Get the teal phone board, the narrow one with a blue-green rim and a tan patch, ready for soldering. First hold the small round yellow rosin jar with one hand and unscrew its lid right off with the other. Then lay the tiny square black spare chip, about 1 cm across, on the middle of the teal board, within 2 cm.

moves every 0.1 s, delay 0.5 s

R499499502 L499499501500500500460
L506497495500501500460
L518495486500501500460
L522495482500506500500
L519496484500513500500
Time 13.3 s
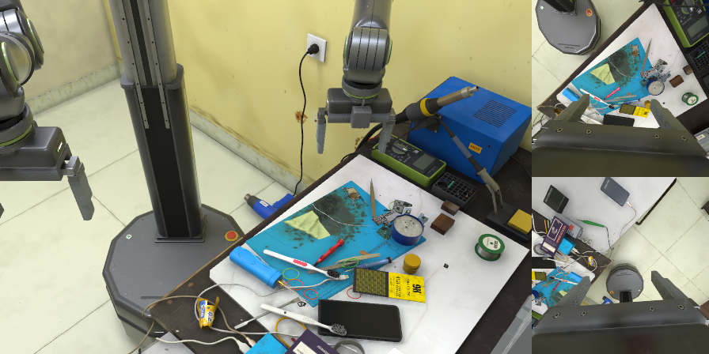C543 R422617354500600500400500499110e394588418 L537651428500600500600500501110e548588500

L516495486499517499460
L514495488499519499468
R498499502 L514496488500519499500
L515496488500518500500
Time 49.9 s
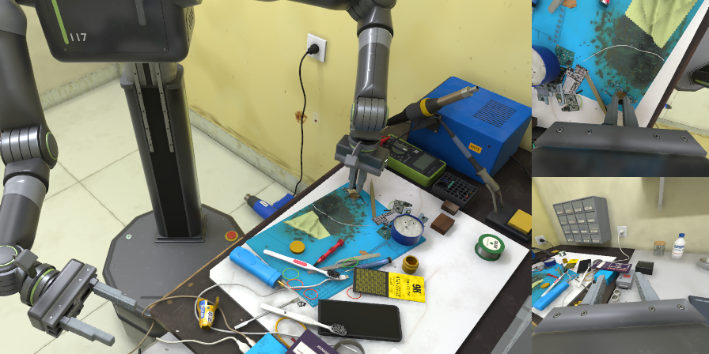C543 R440670344592517466465500406053e374656435 L549704451500600500415500553008e553615517

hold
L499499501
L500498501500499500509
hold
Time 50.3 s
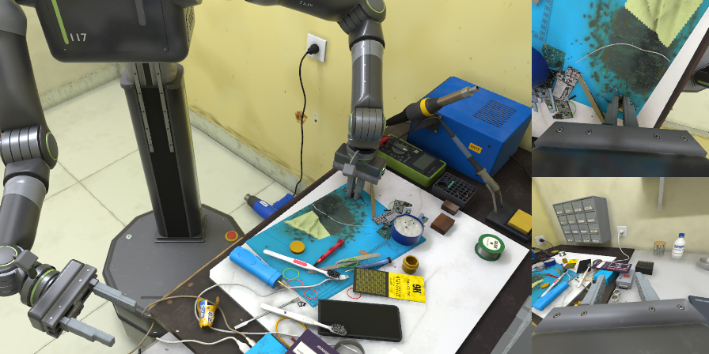C543 R440670344592517466465500406053e374656435 L549707451500600500415500553008e550620517

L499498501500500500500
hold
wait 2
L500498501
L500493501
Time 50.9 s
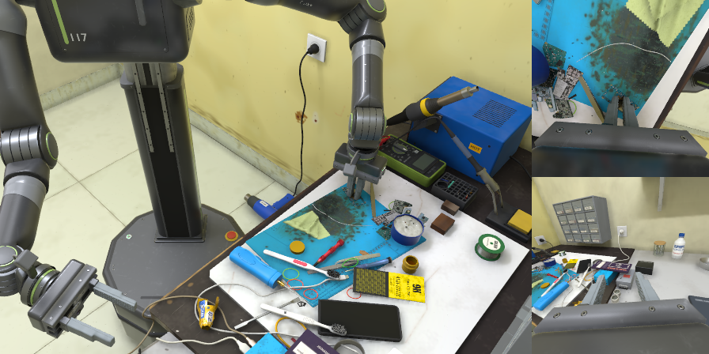C543 R440670344592517466465500406053e374656435 L549707451500600500415500553008e550619517

L499486501500500500533
L499475501
L499465500
L499464501
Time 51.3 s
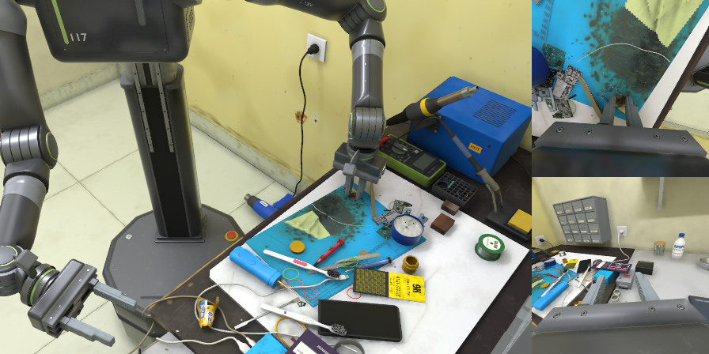C543 R440670344592517466465500406053e374656435 L549707451500600500415500553017e551619517

L499469501
L499481501
hold
hold
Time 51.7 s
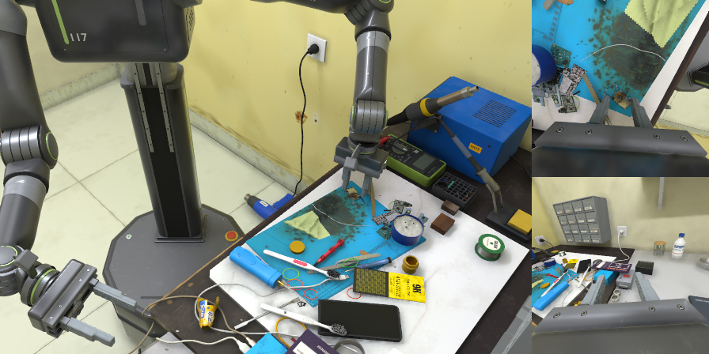C543 R440670344592517466465500406053e374656435 L549699451500600500415500553050e557604514

hold
hold
hold
hold
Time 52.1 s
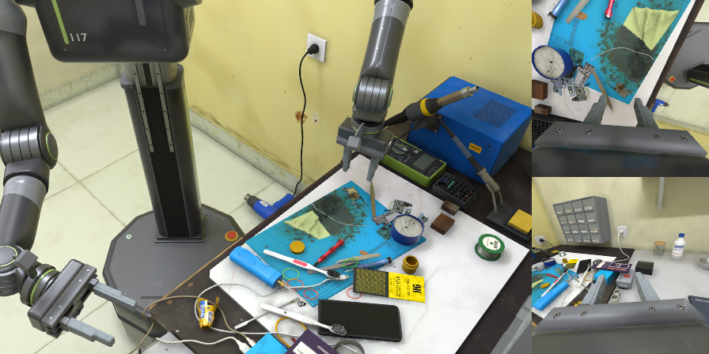C543 R440670344592517466465500406053e374656435 L549688451500600500415500553050e562587507

hold
hold
hold
hold
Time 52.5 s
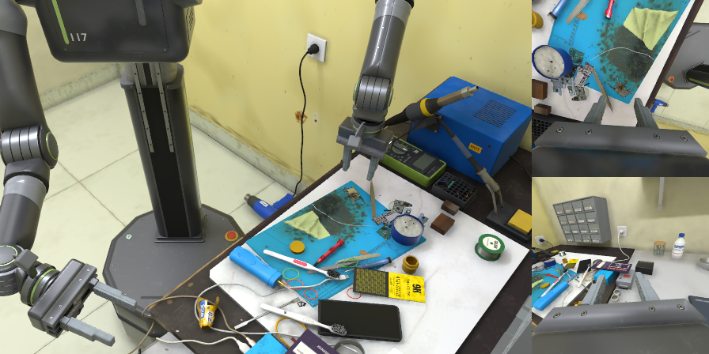C543 R440670344592517466465500406053e374656435 L549688451500600500415500553050e562587507

hold
hold
hold
hold
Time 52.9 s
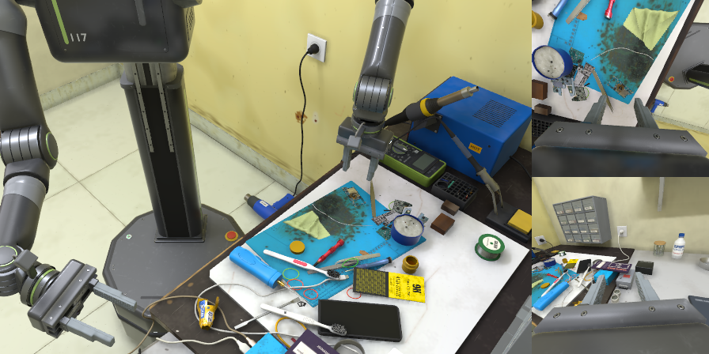C543 R440670344592517466465500406053e374656435 L549688451500600500415500553050e562587507

hold
hold
hold
hold
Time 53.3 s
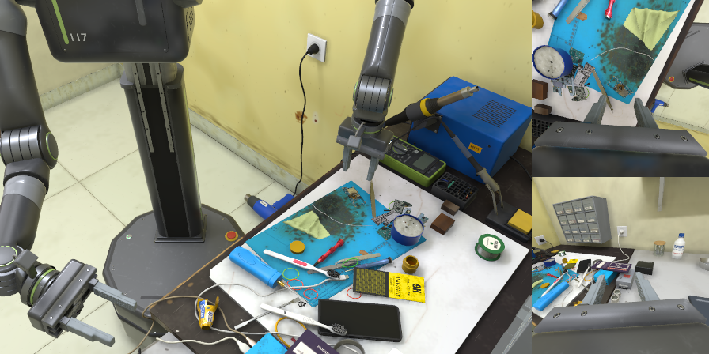C543 R440670344592517466465500406053e374656435 L549688451500600500415500553050e562587507

done
